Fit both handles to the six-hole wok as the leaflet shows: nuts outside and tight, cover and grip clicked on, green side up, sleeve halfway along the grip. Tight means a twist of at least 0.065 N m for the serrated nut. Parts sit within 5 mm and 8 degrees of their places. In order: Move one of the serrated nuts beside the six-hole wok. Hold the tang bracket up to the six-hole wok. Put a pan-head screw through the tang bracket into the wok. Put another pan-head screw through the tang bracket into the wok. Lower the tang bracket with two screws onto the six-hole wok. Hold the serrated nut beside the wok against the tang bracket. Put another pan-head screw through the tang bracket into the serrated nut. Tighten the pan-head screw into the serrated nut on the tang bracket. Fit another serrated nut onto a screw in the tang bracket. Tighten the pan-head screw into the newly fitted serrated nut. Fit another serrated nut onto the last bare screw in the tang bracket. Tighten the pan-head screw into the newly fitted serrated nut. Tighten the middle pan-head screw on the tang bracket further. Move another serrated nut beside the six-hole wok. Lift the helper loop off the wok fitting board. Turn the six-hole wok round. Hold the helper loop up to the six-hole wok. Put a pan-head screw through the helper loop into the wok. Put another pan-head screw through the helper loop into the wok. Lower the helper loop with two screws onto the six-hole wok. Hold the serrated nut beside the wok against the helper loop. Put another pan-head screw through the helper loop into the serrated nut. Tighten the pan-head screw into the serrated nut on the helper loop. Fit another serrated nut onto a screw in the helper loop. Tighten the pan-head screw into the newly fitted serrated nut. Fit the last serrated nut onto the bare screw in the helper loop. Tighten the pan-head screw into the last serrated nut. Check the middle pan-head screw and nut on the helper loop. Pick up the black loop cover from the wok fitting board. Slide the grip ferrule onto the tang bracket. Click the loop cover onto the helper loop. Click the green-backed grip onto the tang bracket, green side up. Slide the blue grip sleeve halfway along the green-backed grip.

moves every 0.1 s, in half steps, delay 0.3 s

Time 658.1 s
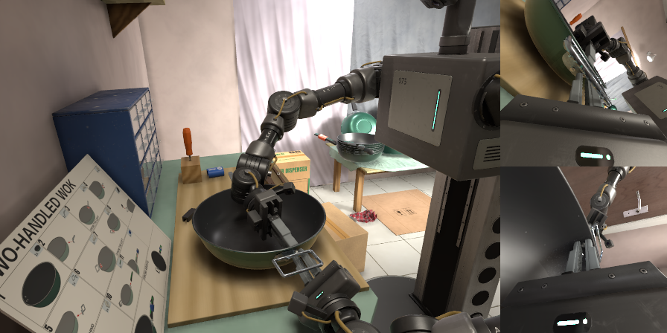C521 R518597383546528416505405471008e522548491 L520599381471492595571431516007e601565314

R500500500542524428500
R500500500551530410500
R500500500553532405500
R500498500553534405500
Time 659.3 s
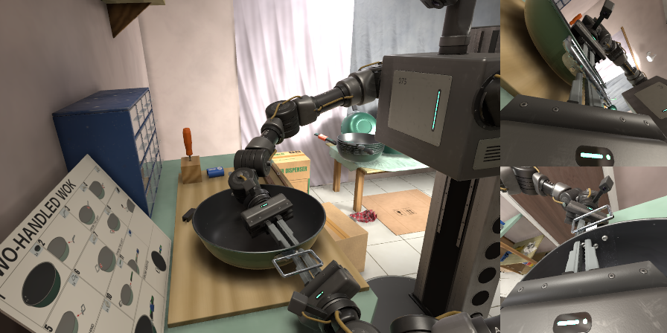C521 R518597383546528416412522458007e522555495 L520599381471492595571431516007e601565314

R499498498553532405500
R499498498553532405500
R499500498550530413500
R499500498533520443500
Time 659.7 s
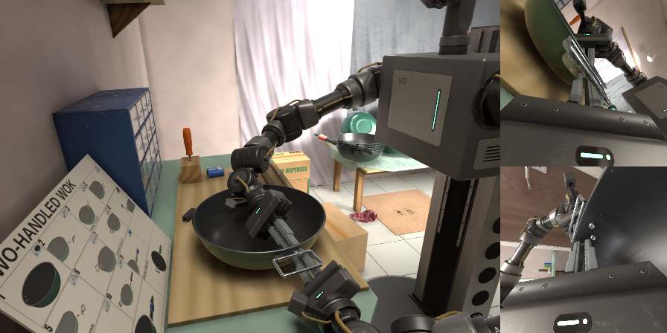C521 R518597383546528416451587503007e523559495 L520599381471492595571431516007e602565314

R499500498513510476500
hold
hold
R500500500498500501510
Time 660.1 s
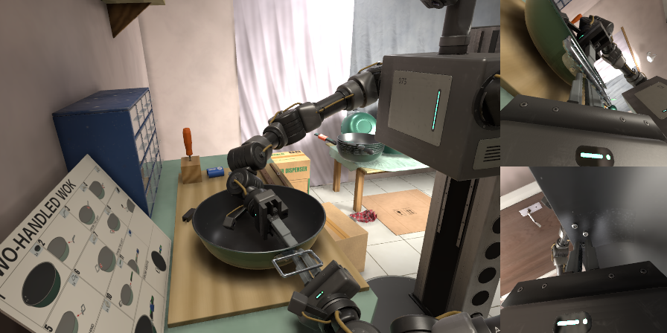C521 R518597383546529416501594533007e525561492 L520599381471492595571431516007e602565314

R500500500498500501505
hold
hold
hold
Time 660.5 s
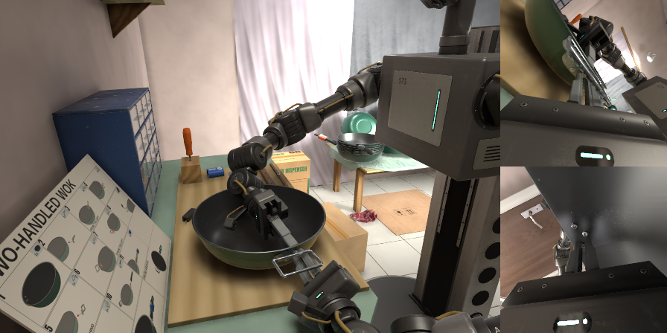C521 R518597383546528416503594533010e525562493 L520599381471492595571431516007e602565314

hold
R500498500
R497498503
R496496506497498508500
R496498506480488538500
R499498503460476571500
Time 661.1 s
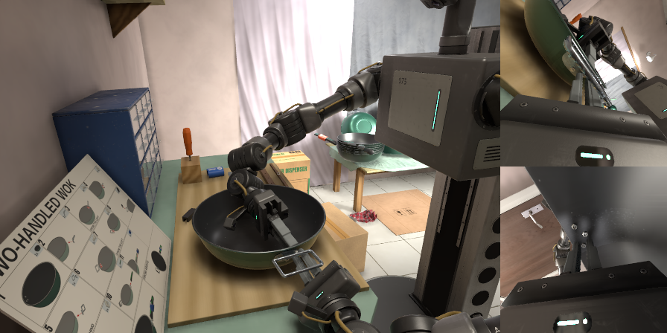C521 R518597383546528416502595533012e525562493 L520599381471492595571431516007e602566314

R500500500449468590500
R500500500445468596500
R501500502445468596500
R498498501445468596500
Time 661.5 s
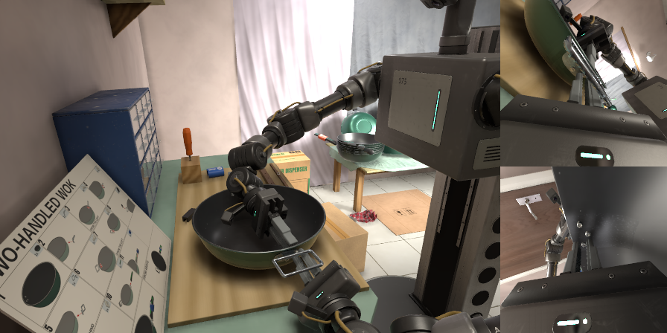C521 R517597384546528416476595519012e524560495 L520599381471492595571431516007e602566314

R500500500446468593500
R500500500447468595500
R501500502447468595500
R498500501446468593500
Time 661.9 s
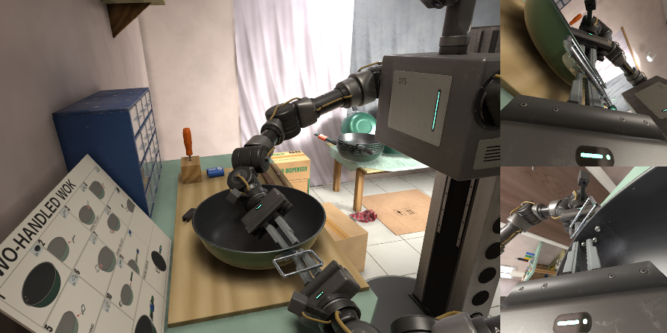C521 R517597384546528416422558477012e522556496 L520599381471492595571431516007e602565314

R502500499446468593500
R502500499445468596500
R500500500447468595500
R499500503448468592500
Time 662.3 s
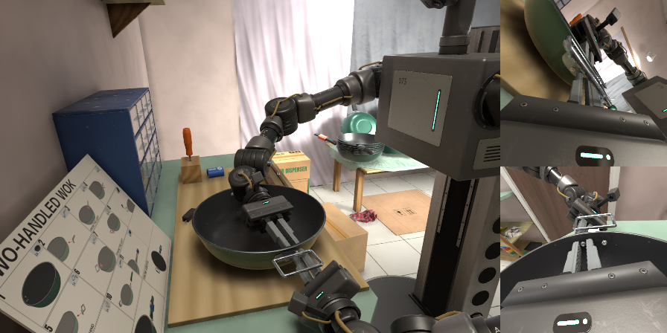C521 R517597384546529416413495451012e521553496 L520599381471492595571431516007e602565314

R498498501446468593500
R500500500450470587500
R503502497466480560500
R504502494
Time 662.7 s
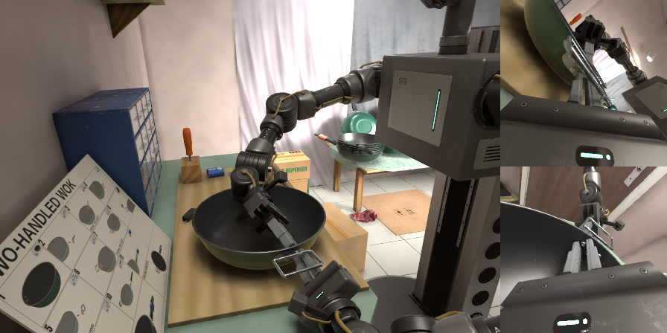C521 R517597384546529416461421452012e521549494 L520599381471492595571431516007e602565314

hold
hold
R500500500
R500500500500500500488
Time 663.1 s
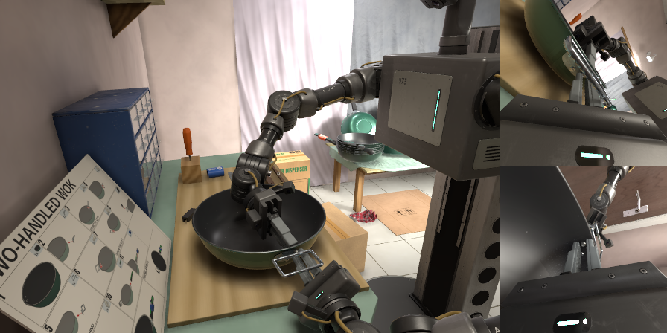C521 R518597383546528416505405471012e522548492 L520599381471492595571431516007e602565314

hold
hold
hold
R502498499504502494500
R502498499522512461500
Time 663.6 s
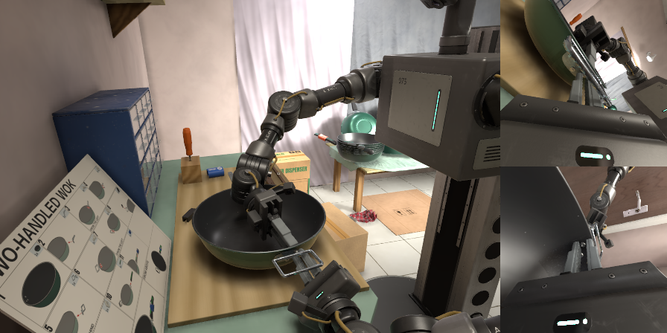C521 R518597383546528416505405470009e522548491 L520599381471492595571431516007e602565314

R500498500540524429500
R500498500550530408500
R500498500553532405500
R500498500553534405500
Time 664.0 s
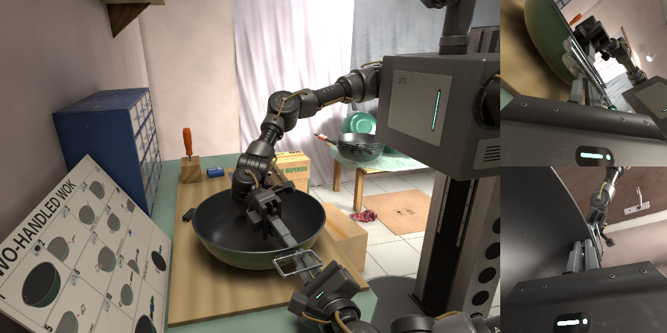C521 R518597383546529416494407465007e522548492 L520599381471492595571431516007e602566314

R500498500553534405500
R500498500552534403500
R500498500552534403500
R500496500553532405500
